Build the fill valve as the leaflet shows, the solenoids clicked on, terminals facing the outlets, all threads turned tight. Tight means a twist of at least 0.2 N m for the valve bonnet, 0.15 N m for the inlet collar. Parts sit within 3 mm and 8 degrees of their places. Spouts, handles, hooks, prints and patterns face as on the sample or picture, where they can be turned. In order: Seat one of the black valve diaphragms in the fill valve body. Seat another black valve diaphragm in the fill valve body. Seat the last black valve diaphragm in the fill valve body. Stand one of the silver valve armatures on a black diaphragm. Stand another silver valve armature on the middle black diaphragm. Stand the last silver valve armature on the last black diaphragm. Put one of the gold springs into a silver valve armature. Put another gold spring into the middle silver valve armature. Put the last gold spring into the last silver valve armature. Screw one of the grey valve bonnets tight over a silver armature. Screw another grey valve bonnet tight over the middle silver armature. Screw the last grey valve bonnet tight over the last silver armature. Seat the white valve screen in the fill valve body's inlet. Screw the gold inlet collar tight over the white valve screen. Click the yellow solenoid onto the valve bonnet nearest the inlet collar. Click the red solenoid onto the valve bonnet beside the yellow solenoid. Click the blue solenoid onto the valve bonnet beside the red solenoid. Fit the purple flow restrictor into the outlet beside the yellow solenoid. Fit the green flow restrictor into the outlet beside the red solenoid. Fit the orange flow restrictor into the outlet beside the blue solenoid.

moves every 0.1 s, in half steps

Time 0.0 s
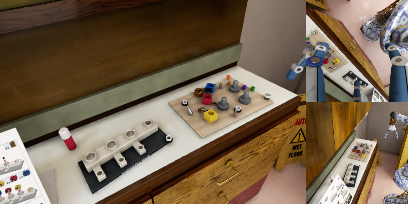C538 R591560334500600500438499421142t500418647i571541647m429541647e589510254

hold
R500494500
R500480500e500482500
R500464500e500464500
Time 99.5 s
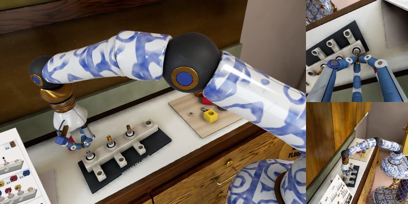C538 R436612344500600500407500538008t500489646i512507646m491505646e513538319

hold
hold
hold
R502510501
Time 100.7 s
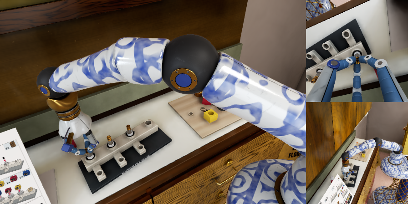C538 R437619344499600500407500538008t500489646i512507646m491505646e512539320

Rt500504498i494496497m505499498
R500500500501498498500t500501500i499500500m501500500
Rt500499500i501500500m499500500
R500498500t500498500i501501500m499501500
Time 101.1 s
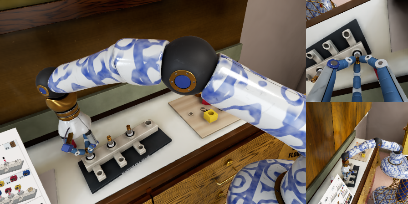C538 R436619344500600500407500537010t500488646i513508647m489506647e512540320

R502488501t500498499i502501499m498501499
R504474501t500497500i502501500
R514460507t500497500i503501500m498501500
R531452515t500497500m496502500
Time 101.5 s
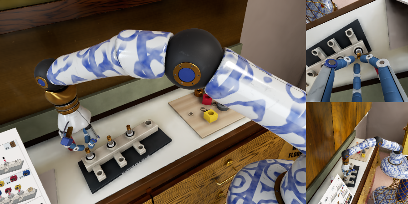C538 R439613346500600500407500537016t500484646i515509646m487507646e514537320

R556460526t500492500i507504500m492505500
R580476537t500491500m492505500
R593490544
R596498545e558444504
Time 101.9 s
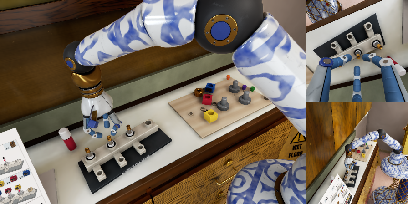C538 R456608354500600500407500537032t500476646i521512646m480512646e525523321

R596500545e554452504
R598502548e555458507
R598504548
R596502547
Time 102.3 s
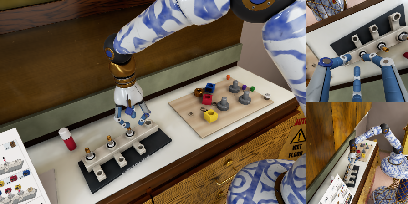C538 R475609363499600500407499537034t500475646i522512646m479512646e537513323

R596502545500498500500
R598504546
R598504548499500497500
R596502547
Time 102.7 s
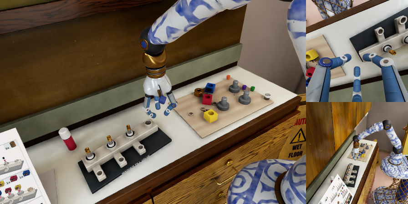C538 R497610373499600500407499536034t500475646i522512646m479512646e548508325

R595502544501500498500
R598504546
R598504548
R596504547
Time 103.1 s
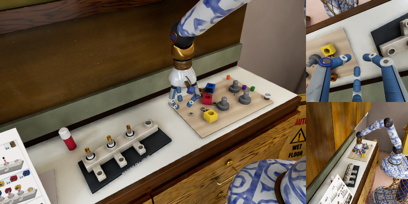C538 R520611384499600500407499536034t500475646i522512646m479512646e557505327

R596502545
R596504545
R596504545
R596504545
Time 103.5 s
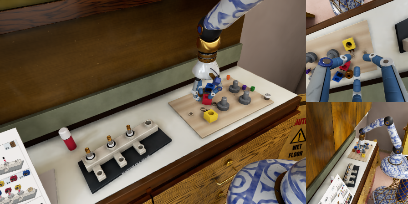C538 R542612394499600500407499536034t500475646i522512646m479512646e564504330

R595506544501498498500
R593512544
R584522538
R571530534
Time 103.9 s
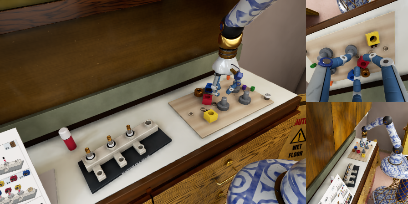C538 R559615402500600500406500535034t500475646i522512646m479512646e569506336

R543532522
R518526509
R504514501
hold
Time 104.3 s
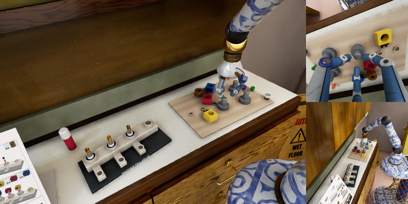C538 R565620406500600500406500535034t500475646i522512646m479512646e570508341

hold
hold
R499508497
R499518497
R498526499
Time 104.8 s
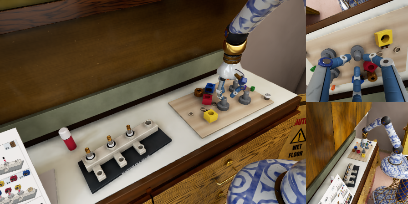C538 R565622405500600500406500535034t500475646i522512646m479512646e569509342

R497530501500502500500
R500526500
R500520500t500502500i498499500m502499500
Rt500504500i496498500m504498500
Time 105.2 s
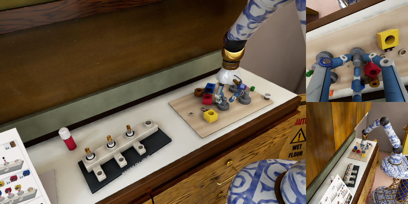C538 R564628405500600500407500536033t500475646i522512646m479512646e568511345

R500502500500498500500
Rt500504500i496498500m504498500
Rt500504500i496498500m504498500
Rt500504500m504498500
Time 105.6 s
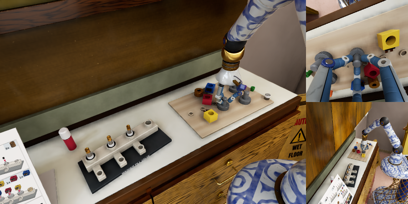C538 R564628405500600500406500535023t500480646i517510646m484510646e568511345

Rt500504500i496498500m504498500
Rt500504500i496498500m504497500
Rt500501500i499499500m501499500
Rt500504498i494497497m506496497
Rt500508496i489494494m511493493
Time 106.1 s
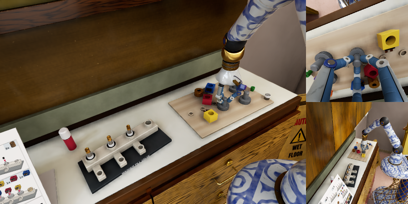C538 R564628405500600500406500535018t500483647i515509647m486509647e568511345

Rt500510495i487492492m514492492
hold
Ri488493493m512493493
hold
R500496500
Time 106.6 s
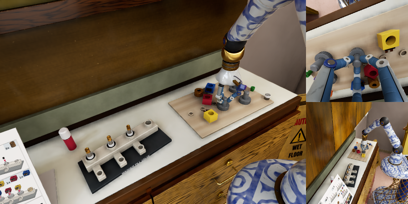C538 R564628405500600500406500535016t500484646i514508646m487508646e568511345

R500486500
R500470500500498500500
R500444500500490500500
R496424499500482500500
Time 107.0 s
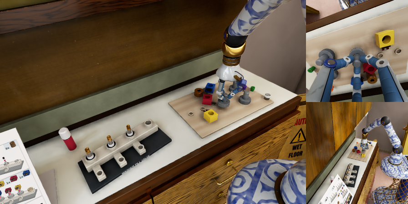C538 R564621405500600500405500532016t500484646i514508646m487508646e569509341

R478420490500470500500
R454432481500456500500
R427454472500444500500
R410474466498434499500
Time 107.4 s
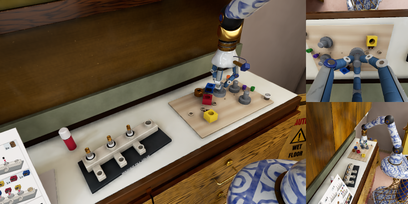C538 R555607401500600501400500501016t500484646i514508646m487508646e571504332

R401488462498426499500
R398496459500420500500
R396500459499414502500
R398500459499412502500
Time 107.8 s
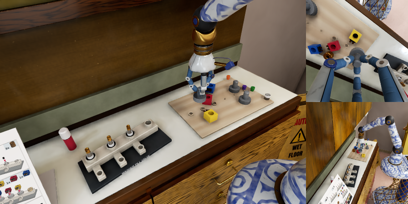C538 R533605393500600500417500444016t500484646i514508646m487508646e567503330

R399500462499412502500
R400500460500414500500
R400500460500412500500
R398502459499412502500
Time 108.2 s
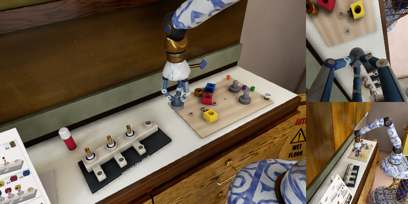C538 R511605384501600500471500404016t500484646i514508646m487508646e560506332

R397500461499416502500e458520511
R397500461499420502500
R396500459499426502500
R400500460501432503500
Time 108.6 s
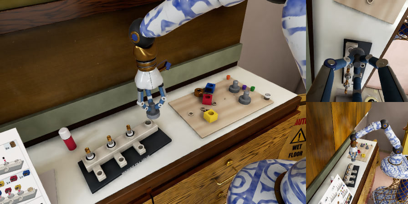C538 R488605375500600499532499405016t500484646i514508646m487508646e550511335

R407500463502442501500
R415500465500454500500
R437502475499470502500
R462502487501484503500
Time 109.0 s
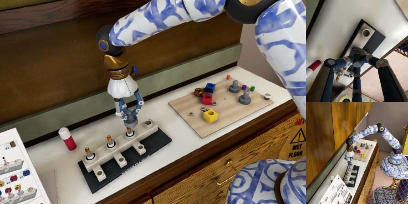C538 R470606368501600500563499423016t500484646i514508646m487508646e540518337

R486498493
R496498499
hold
hold
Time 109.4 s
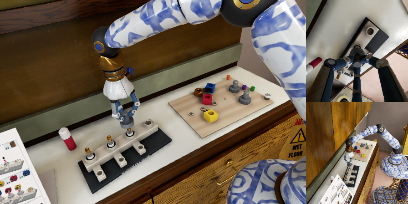C538 R467606367500600500565500424016t500484646i514508646m487508646e539519337

R502508501
R502518501
R502524501
R500526500
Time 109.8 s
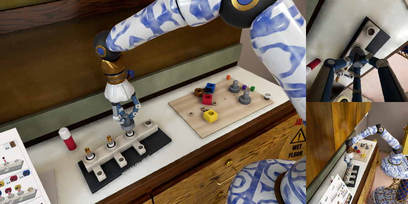C538 R468609367500600500565500424016t500484646i514508646m487508646e539520338

R500526500
R500524500
R502520501
R502520501
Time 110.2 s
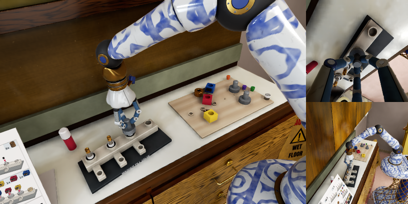C538 R468614367500600500565500424016t500484646i514508646m487508646e538521339

R500520500
R501520498
R500518500
R500516500
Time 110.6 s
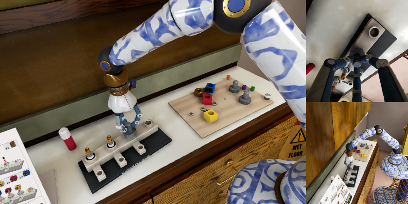C538 R468619367500600500565500424016t500484646i514508646m487508646e537523340

hold
hold
hold
R500504500500524500500t500512494i485492493m514491492
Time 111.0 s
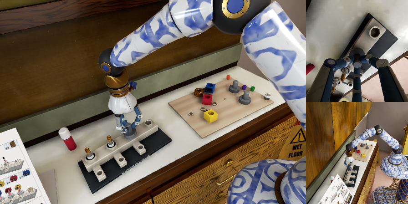C538 R468620367500600500563501423016t500484646i514508646m487508646e537523340

R500504500500550500500t500513493i485492492m515490491
R500502500498576499500
R500502500498594499500i484492491
R500504500500602500500
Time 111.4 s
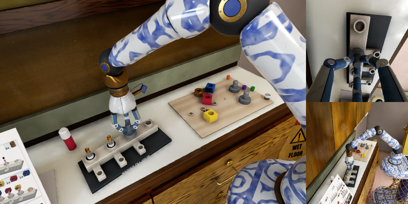C538 R468620367500600500508500400016t500484645i514508646m487508646e535522337

R500502500500604500500
R502502501500604500500
R502502501500604500500
R500502500500604500500
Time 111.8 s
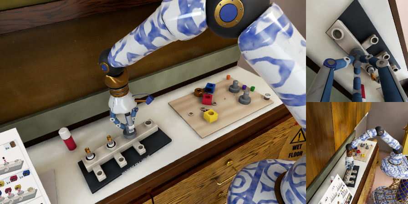C538 R468620367500600500436500423016t500484645i514508646m487508646e532522332

R500502500500604500500
R500502500500606500500e482502472
R500502500500604500500
R500502500500604500500
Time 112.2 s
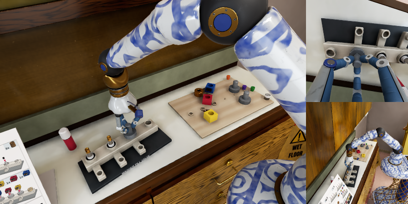C538 R468620367500600500400500491016t500484645i514508646m487508646e529522327

R502502501500604500500
R501502498500604500500
R501502498499604502500
R501502498499604502500
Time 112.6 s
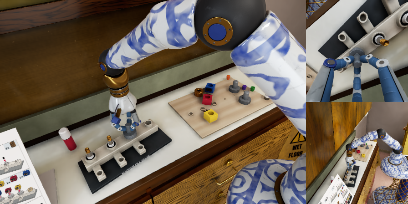C538 R468620367499600500423499564016t500484645i514508646m487508646e526522322

R501502498500604500500
R500502500498602499500
R500502500500602500500
R501502498500604500500e480510472
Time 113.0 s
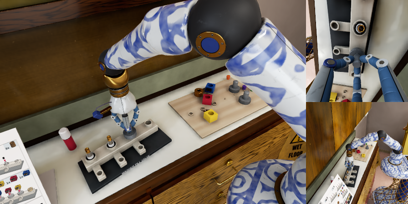C538 R468620367500600500490500599016t500484645i514508646m487508646e523524318

R501502498500604500500
R501502498500604500500
R501502498500604500500
R499502497500602500500
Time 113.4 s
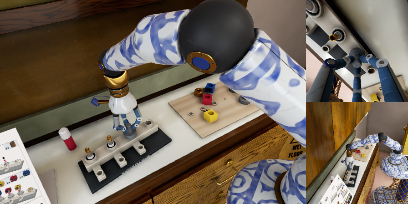C538 R468620367500600500563500578016t500484645i514508646m487508646e520526313

R499502497500602500500
R501502498500604500500
R500502500500604500500
R500502500500602500500t500512494i483493491m514489491
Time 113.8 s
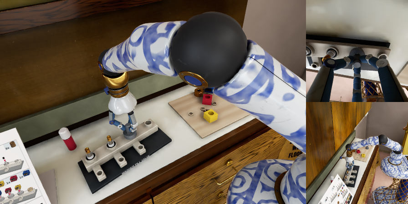C538 R468620367500600500599500511016t500484645i514508646m487508646e517529309

R499500497502600501500e483518475
R499502497502584501500
R501502498500562500500
R500500500500534500500
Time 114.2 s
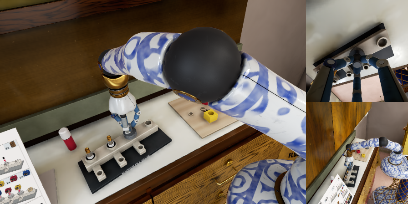C538 R468620367500600500590500456016t500484645i514508646m487508646e514532305

R500500500500510500500
hold
hold
Rt500506497i492496496m508494496
R501502498498498499500t500499500i499500500m501500500
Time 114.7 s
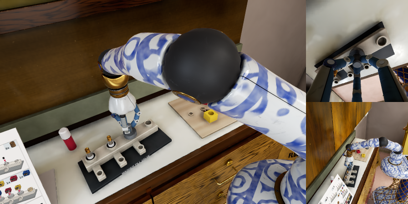C538 R468620367500600500589500455016t500484645i514508646m487508646e514532305

R500502500497496501500i501500500m499500500
R500502500499492502500t500499500i501501500m498501500
R500500500500474500500t500498500i501501500m498501500
R500500500500452500500t500498500i502501500m498501500
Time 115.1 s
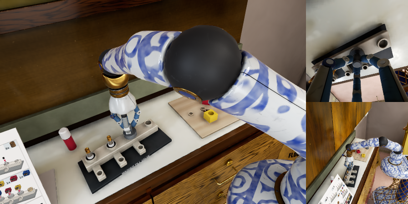C538 R468620367500600499593500464021t500481646i516509646m485509646e514532306

R500500500500426500500i502501500
R500498500500406500500
R499498502500400500500e512488515
R500498500500398500500t500499500m498501500
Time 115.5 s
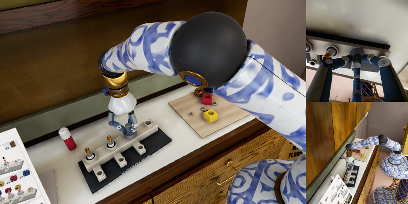C538 R468620367500600499596500528024t500480646i518510646m484509646e517529309

R502498501500398500500i501501500m498502500
R502500501500398500500t500498500m498502500
R499500502500398500500t500498501
R499498502500398500500
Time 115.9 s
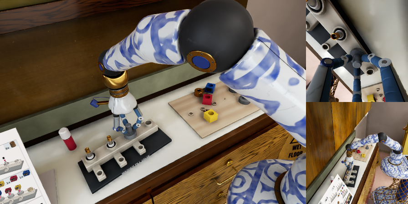C538 R468620367500600500549500587027t500478646i519511646m482511646e520526314

R502498501499398502500
R502498501499400502500m499500500
R500498500500398500500
R500498500500398500500
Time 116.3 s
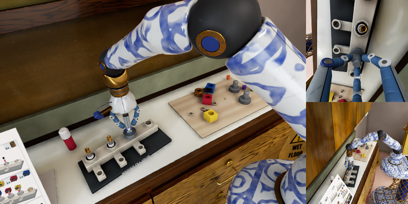C538 R468620367500600500474500597028t500477647i519511646m481511646e524524319

R502500501500398500500
R502500501500398500500e509496516
R500500500500400500500
R500500500500398500500
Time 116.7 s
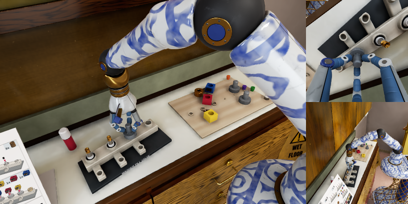C538 R468620367500600500410500543029t500477647i519511646m481511646e526522323

R499498502500398500500
R500498500500398500500
R500500500500398500500
R500500500500398500500
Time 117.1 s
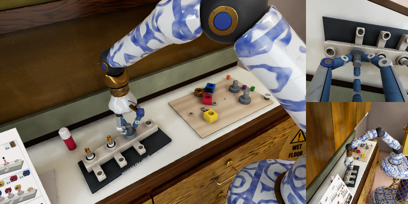C538 R468620367500600499406500467029t500477647i519511646m481511646e529522328

R502500501500398500500
R502500501500398500500
R500500500500400500500
R500500500500398500500
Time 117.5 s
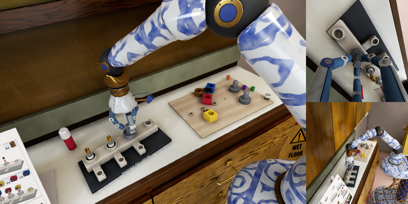C538 R468620367500600499456499410029t500478647i519511646m481511646e532522333

R500500500500398500500
R500500500500398500500
R500500500500400500500
R500500500499402502500e510502514
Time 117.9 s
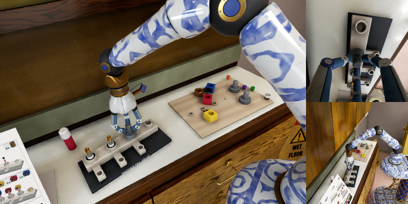C538 R468620367500600499531499405029t500478647i519511646m481511646e535523338

R502500501499418502500
R501498498502438501500t500503500i499499500m502499500
R502498501502468501500t500505500i497498500m504498500
R500500500t500505500
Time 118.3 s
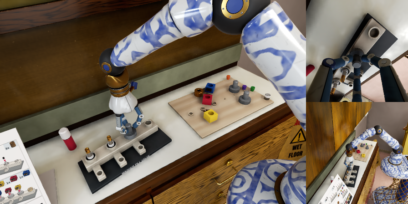C538 R468620367500600500564500423024t500481647i518510646m483510646e536523339

Rt500505500i497498500m504498500
Rt500505500i496498500m504498500
Rt500500499m499500500
Rt500499500i496498501
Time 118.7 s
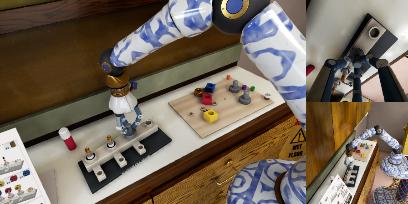C538 R468620367500600500564500423020t500483647i515509647m484510647e536523339

R500500500500504500500t500505498i497498498m505497498
R500500500500524500500t500512496i491495495m513493494
R500500500500548500500t500513495i487493492m515491493
R500500500500574500500
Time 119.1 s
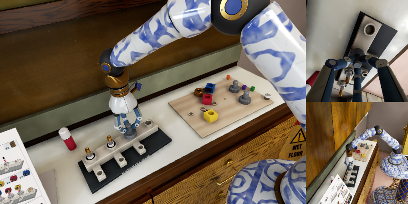C538 R468620367500600500542500409016t500485647i514507646m486510646e536523338

R502498501500594500500m512490493
R500498500500602500500t500512494i486493492m513490492
R500500500500604500500t500513494i484492491m515488491
R500498500500604500500t500515492i482491489m517487489
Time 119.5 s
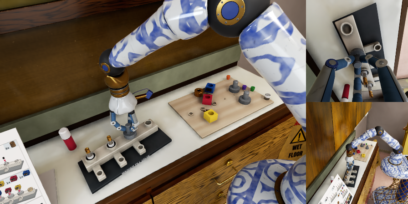C538 R468620367500600500467500406016t500485647i514507646m486510646e533522334

R500498500500604500500i481491489
R500498500500602500500
R500498500500604500500
R499498502500602500500
